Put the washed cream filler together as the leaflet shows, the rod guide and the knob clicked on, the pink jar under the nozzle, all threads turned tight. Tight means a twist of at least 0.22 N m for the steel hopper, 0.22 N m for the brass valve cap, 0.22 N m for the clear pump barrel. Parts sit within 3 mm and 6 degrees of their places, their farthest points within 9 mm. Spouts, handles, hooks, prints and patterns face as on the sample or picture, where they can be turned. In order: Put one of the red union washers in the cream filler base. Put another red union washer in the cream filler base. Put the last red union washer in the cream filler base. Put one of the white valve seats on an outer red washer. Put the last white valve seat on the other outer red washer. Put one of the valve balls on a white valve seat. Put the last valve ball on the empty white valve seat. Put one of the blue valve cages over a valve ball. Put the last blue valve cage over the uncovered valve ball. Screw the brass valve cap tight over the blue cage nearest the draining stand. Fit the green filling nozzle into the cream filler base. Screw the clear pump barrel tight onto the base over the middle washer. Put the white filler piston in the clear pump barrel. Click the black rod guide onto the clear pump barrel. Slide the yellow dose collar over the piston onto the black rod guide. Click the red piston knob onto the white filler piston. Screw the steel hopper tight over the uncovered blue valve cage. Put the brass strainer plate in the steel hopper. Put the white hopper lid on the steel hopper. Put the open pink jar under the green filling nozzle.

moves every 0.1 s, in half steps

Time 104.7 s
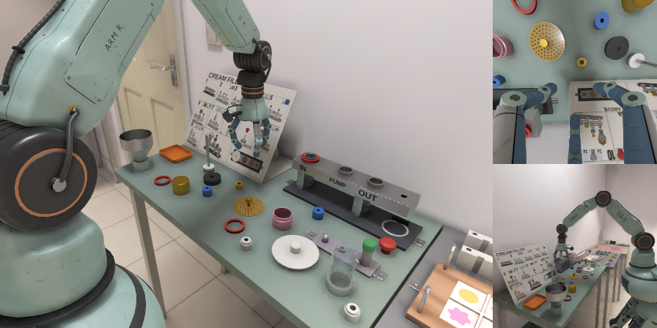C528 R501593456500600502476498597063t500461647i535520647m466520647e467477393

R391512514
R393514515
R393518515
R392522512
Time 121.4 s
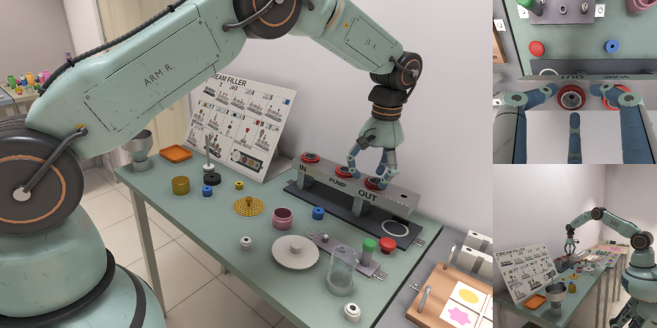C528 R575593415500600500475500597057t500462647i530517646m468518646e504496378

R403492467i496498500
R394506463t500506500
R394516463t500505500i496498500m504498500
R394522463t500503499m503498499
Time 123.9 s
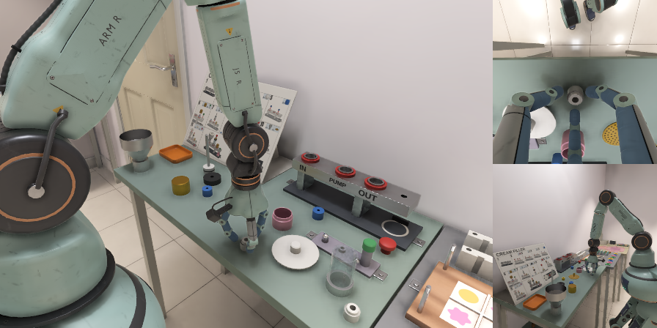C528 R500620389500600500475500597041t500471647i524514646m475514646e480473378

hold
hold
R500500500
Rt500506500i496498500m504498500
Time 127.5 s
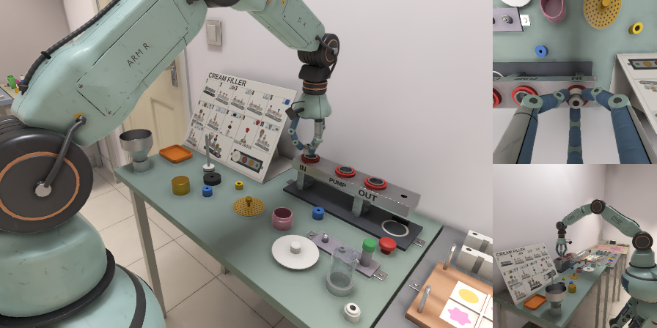C528 R543588448500600500475500597023t500483647i517510646m483510646e486488391

R523500532
R512502514
hold
hold
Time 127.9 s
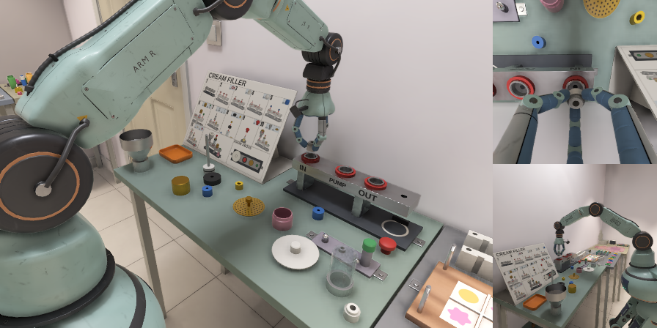C528 R545588450500600500475500597022t500483647i517510646m483510646e488493393

hold
R500508500t500506497i493495496m507496497
R501518498
R501522498
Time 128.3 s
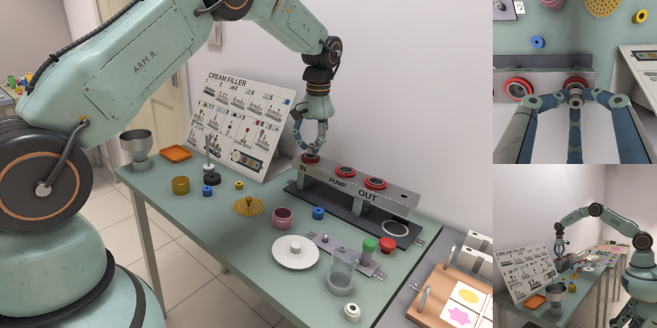C528 R546591450500600501475500597023t500482647i518510646m483510646e489493393

R501522498i492495497
R498518499
R498516499
R500510500
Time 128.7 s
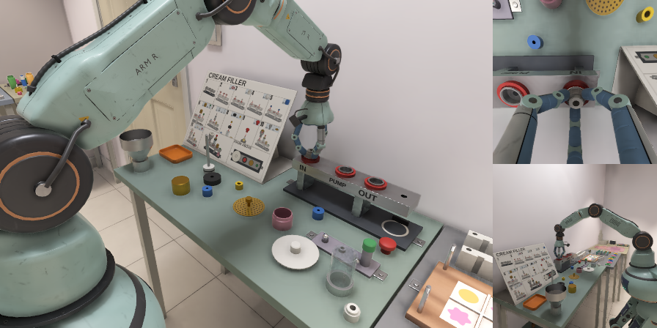C528 R545594450500600501475500597023t500482646i518510646m483510646e489495394

hold
hold
Rt500504499i495497498m503498499
Rt500499500i499500500m500499500
Rt500498500i502501500m498501500
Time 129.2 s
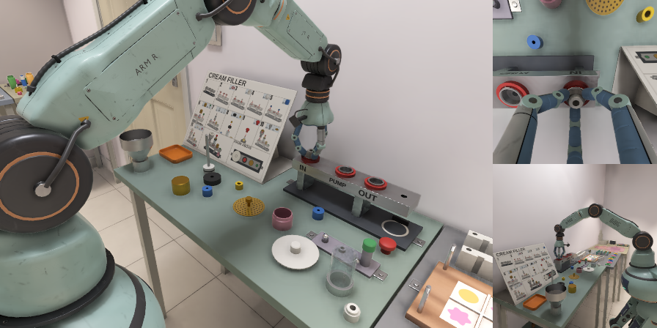C528 R545594450500600501475499597024t500482647i518511647m483510646e489495394

Rt500496500i504502500m496502500
Rt500492500i506503500m494504500
Ri506503500
Rt500496500i502501500m498502501
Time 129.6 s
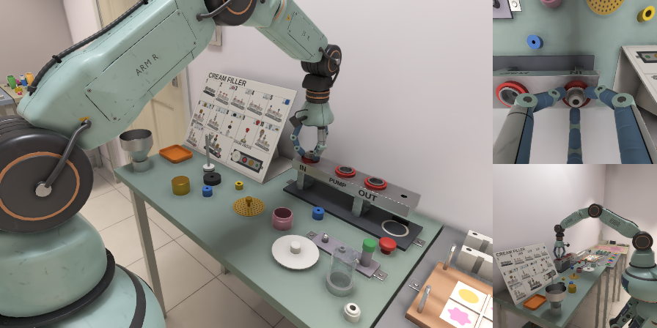C528 R546595450500600501475500597037t500474647i523513647m478513646e489495394

hold
R500498500
hold
R501492498i499500500
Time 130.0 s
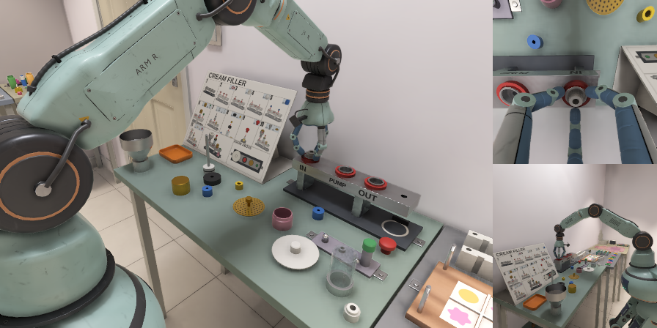C528 R546594450500600501475500597038t500473647i524513647m477514647e489495394

R502482494
R509476474t500498500i501501500m498501500
R521480442
R527484413
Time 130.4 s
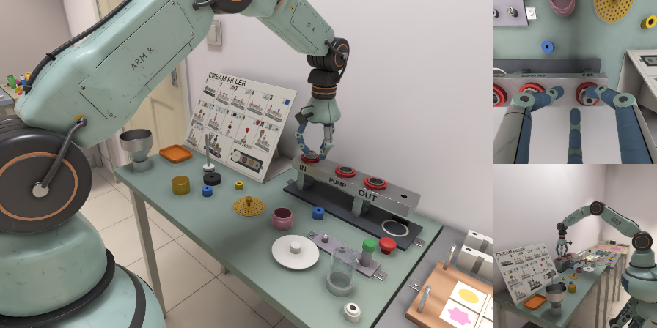C528 R549590441500600501475499597040t500472647i524514647m476514647e489490390

R526490400
R520496393498502499500
R516500392
R513500388
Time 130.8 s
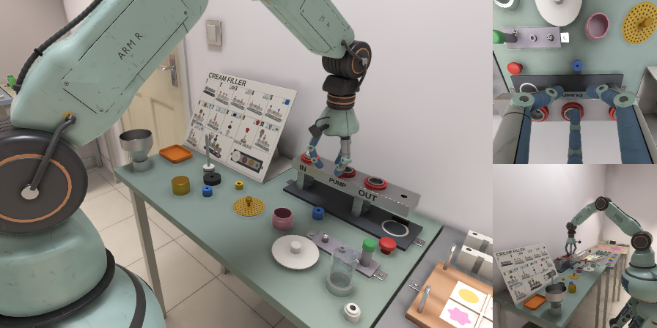C528 R553589418501600501476499597041t500471647i524514647m476515647e490481379

R510500391
R506502391
R502504390
R498506388
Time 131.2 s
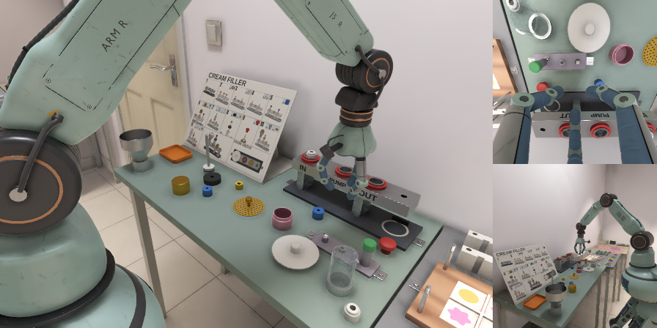C528 R554590395501600501476499597041t500471647i524514647m475515647e489475369

R498506388
R496506389
R492510392497502501500
R491514394
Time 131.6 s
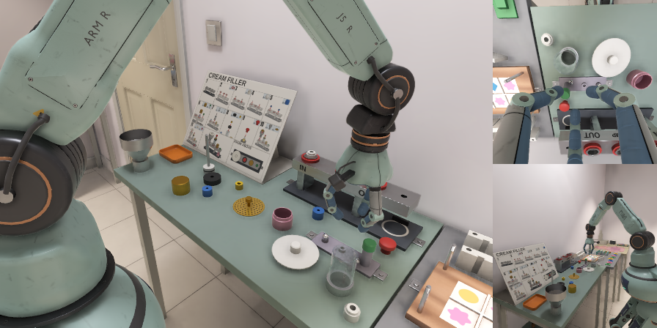C528 R553591371500600501477500597041t500471647i524514647m475515647e489470359

R490518393
R486530396
R484546406
R488566427
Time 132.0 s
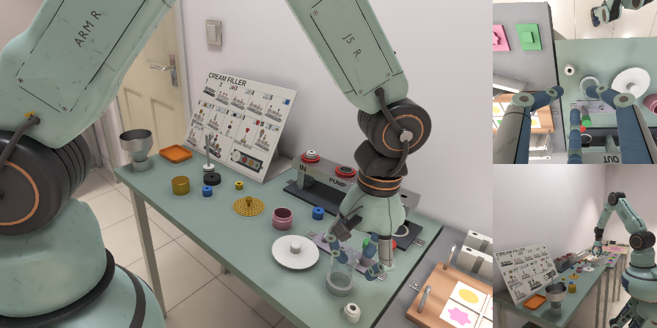C528 R550599349500600501477499597041t500471647i524514647m475515647e491470350

R493582456
R495576481
R498552495
R498530499
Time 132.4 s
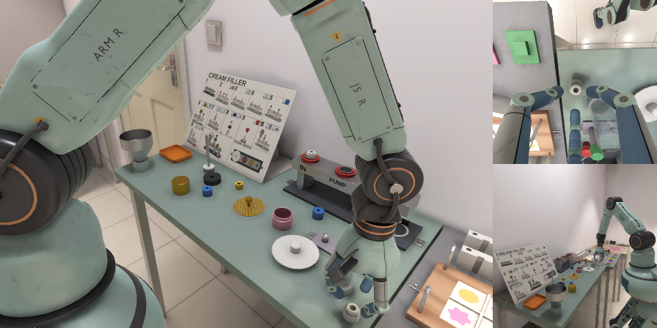C528 R549613345500600500477500597041t500471647i524514647m475515647e500477348

hold
hold
hold
R499506502
R499514502
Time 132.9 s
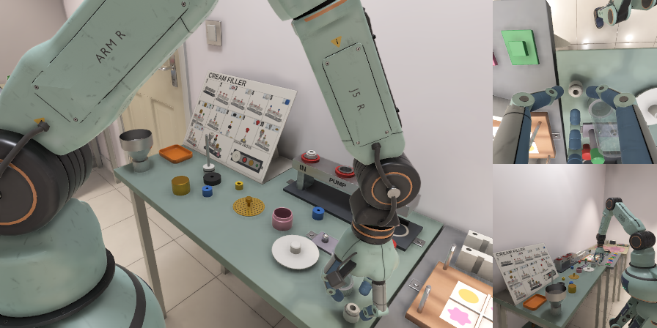C528 R549615345500600500477500597041t500471647i524514647m475515647e501478349

R499524502
R500530500
R500526500
R500518500
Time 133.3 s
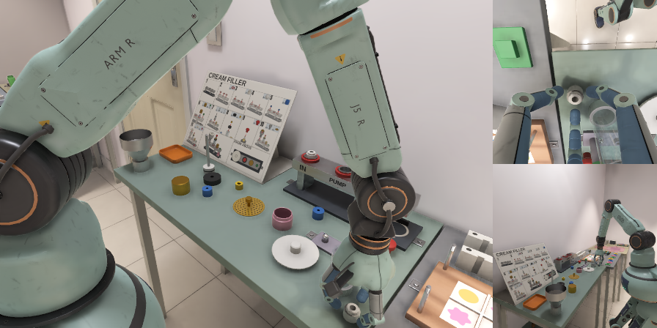C528 R549620346500600500477500597041t500471647i524514647m475515647e504482349

hold
hold
R500500500
Rt500506500i496497500m505497500
hold
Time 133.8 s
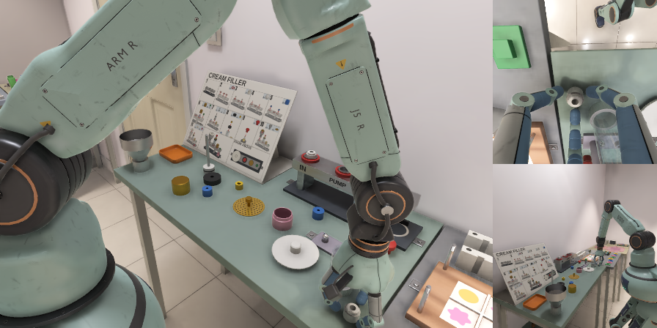C528 R549621346500600500477500597039t500472647i524514647m476514647e505482349

Rt500506500i496497500m505497500
Rt500506500i496498500m505496500
Rt500506500i496498500m505497500
Rt500506500i495498500m505497500
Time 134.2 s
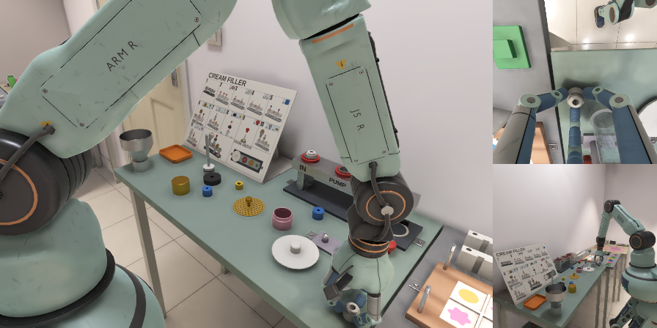C528 R549621346500600500477500597026t500480647i519511647m482510647e505482349

Rt500502499i499500499m502499499
Rt500504498i495497498m506496497
Rt500507496i491494495m510494494
Rt500510495i488492494m512493493
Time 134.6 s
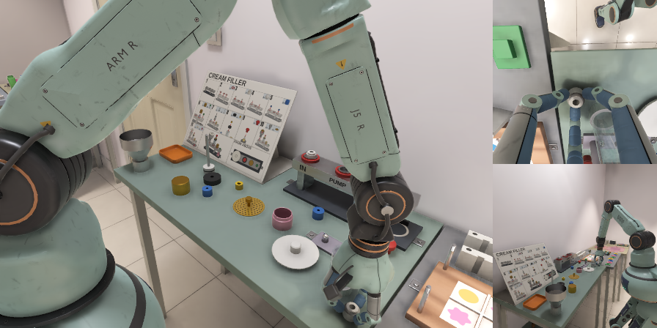C528 R549621346500600500477500597023t500482647i518510646m484510646e505482349

Rt500509496i488493494m511493494
hold
Rm510493495
hold
hold
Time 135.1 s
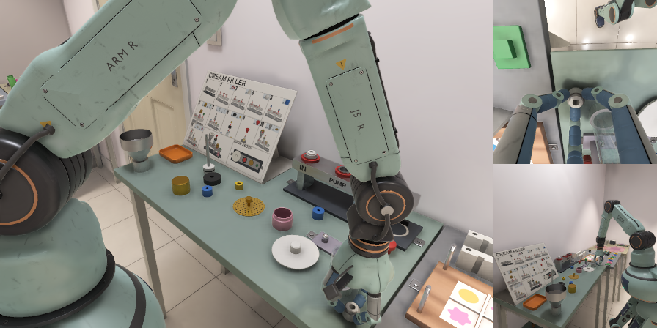C528 R549621346500600500477500597022t500482646i518510646m484510646e505482349

R500486500
R500466500
R501438503
R503416508
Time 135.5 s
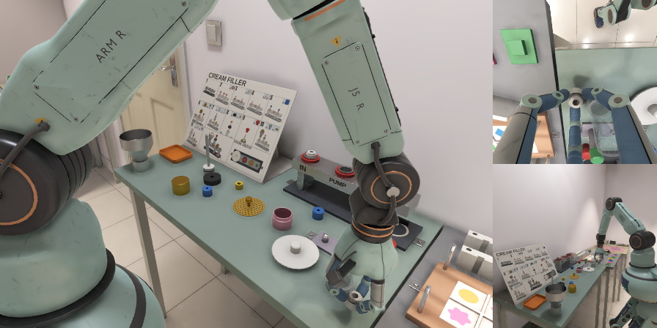C528 R549611346501600500477500597022t500482646i518510646m484510646e501478349

R511402520
R521404537
R537418562
R545442578
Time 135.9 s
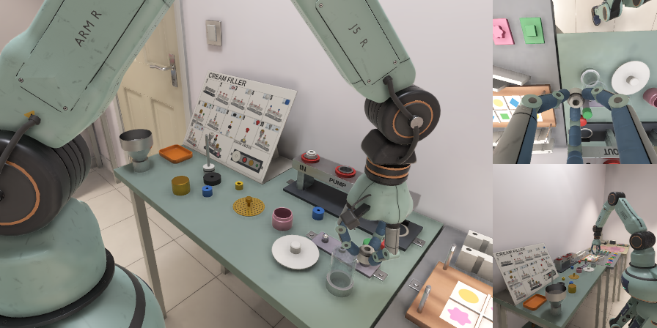C528 R555593356501600500477500597022t500482646i518510646m484510646e491470351

R551460589
R551474594
R551482598
R550486600502498501500
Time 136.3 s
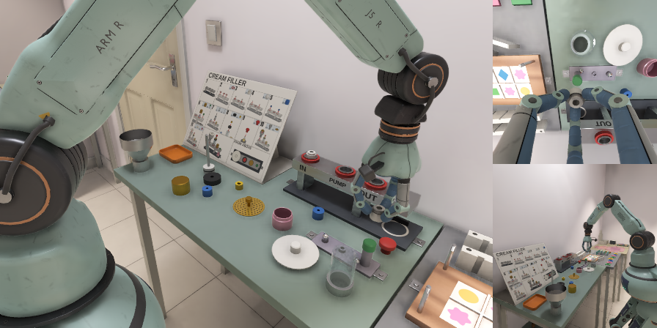C528 R566587376500600499477501597022t500482646i518510646m484510646e494475359

R548490601
R546494605
R541496603501500498500
R540498604
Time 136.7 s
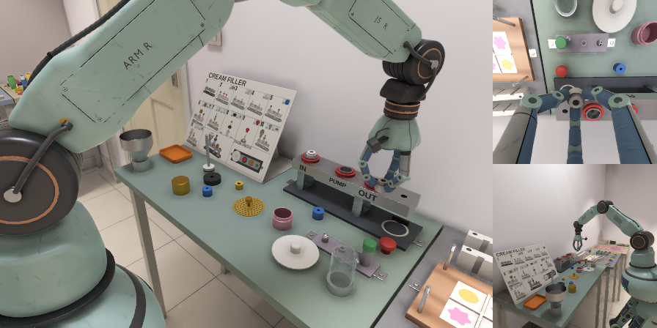C528 R575586399500600499476501597022t500482646i518510646m484510646e501485368

R534500602
R526504592
R513510565
R506514537
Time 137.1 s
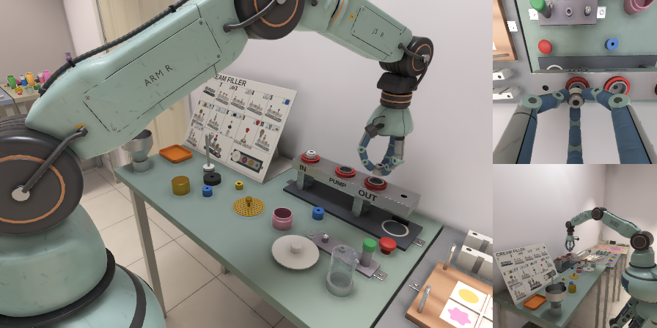C528 R580587416500600499476501597022t500482646i518510646m484510646e506498377

R501510513
hold
R500500500
hold
R500502500
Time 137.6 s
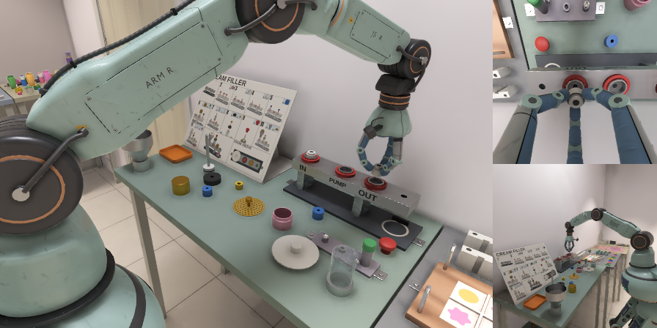C528 R580588417500600500476500597022t500482646i518510646m484510646e506500378

R500510500
R501518498
R501522498500498500500
R501522498
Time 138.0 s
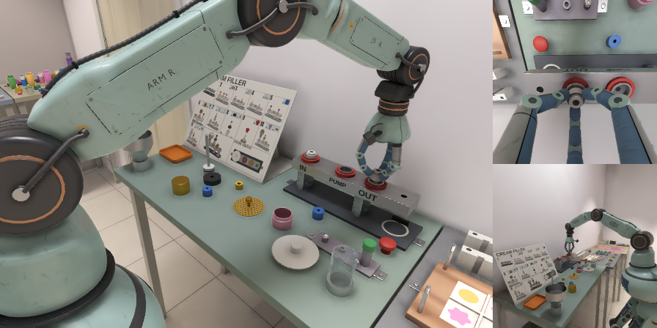C528 R580592417500600500475500597022t500482646i518510646m484510646e506501378

R500518500
R500516500
hold
hold
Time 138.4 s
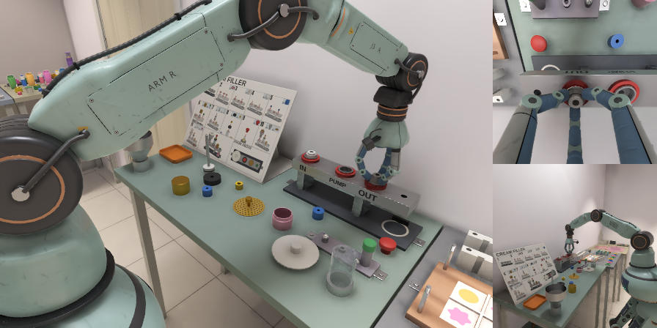C528 R580594417500600500475500597022t500482647i518510646m484509646e507502378

hold
Rt500504498i494497498m505497498
Rt500499500i499500500m500500501
Rt500498500i502501500m498501500
Rt500496500i504502500m497502500
Rt500493500i507504500m495503499
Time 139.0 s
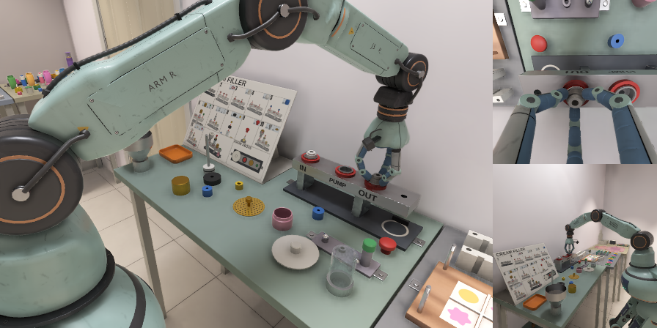C528 R580594417500600500475500597026t500479647i519511646m482510647e507502378

Ri508505501m495504499
Ri503502501m496502500
Ri499500500m498501500
Ri498499500
R500498500
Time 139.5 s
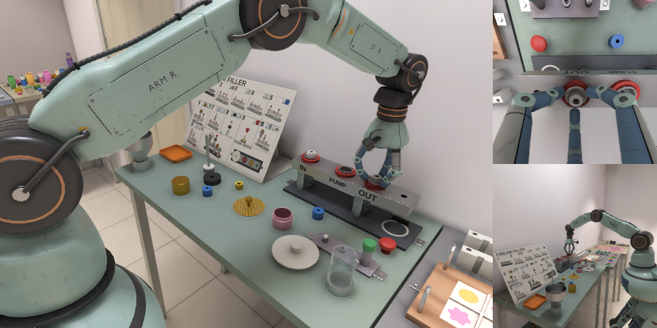C528 R580595417500600500475500597038t500473647i524514646m477513646e507502378

R498492499
R497484497
R486476483
R467472460500498500500
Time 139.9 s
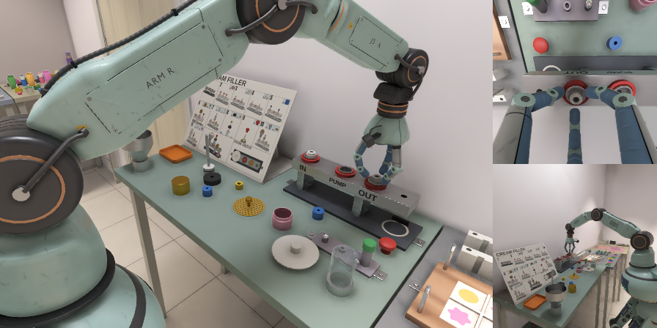C528 R578592415500600500475500597038t500473647i523513646m477513646e505498377

R454476441500494500500t500505500i496498500m504498500
R442490427500492500500
R442506423500490500500i496498500m504498500
R443518421499488502500t500504499i496498499m504498499
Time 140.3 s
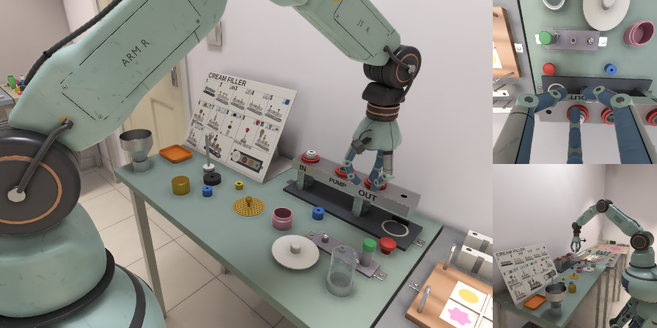C528 R567589401501600501470500595030t500478647i520512646m480512646e497483370

R443530421499488502500t500501500i500499500m500499500
R447540421499488502500i500499500m501500500
R456552426499488502500
R467564431499488502500
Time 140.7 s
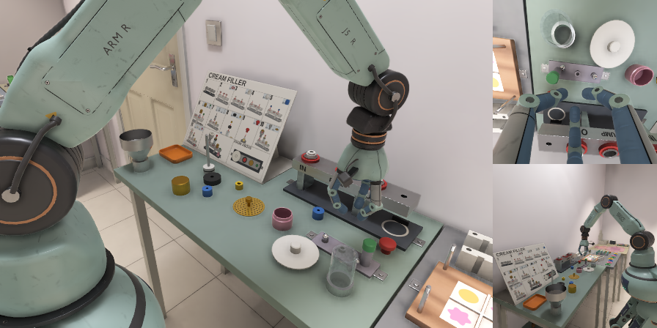C528 R556597384500600501461499592027t500479647i519510646m482511646e494476364

R484574445498490499500
R505574467498492499500
R514564487
R516546498500498500500
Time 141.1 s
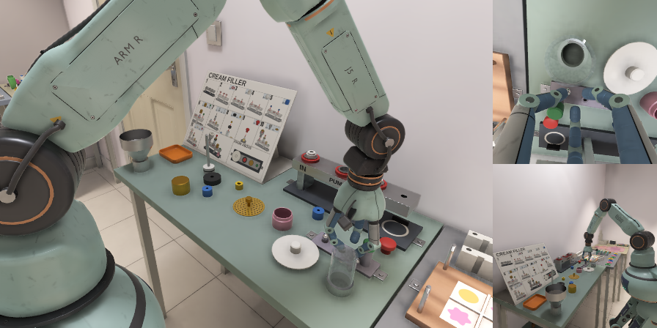C528 R555613376500600500456500590027t500479647i519510646m482511646e501482363

R510524502
R506508502
hold
hold
hold
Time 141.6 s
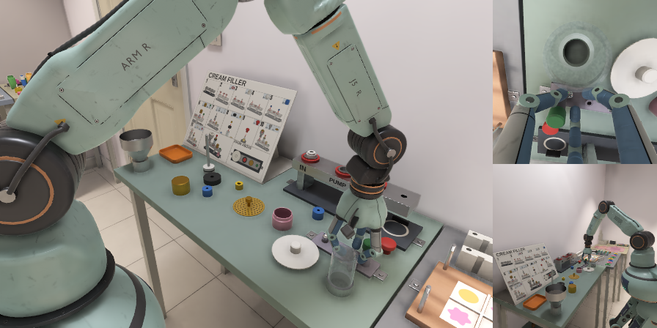C528 R557616376500600500455500590027t500479647i519510646m482511646e503485364

R500502500
R502506501
R504510500
R506510501
